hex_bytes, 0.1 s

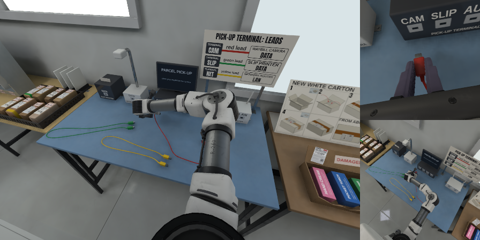R -147 553 660, 12 68 73, 99 1 -17, 17. Base. Camera 627, 0 69 72, 100 0 0

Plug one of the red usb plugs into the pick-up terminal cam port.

8037D987A7B7841849EBA800800800
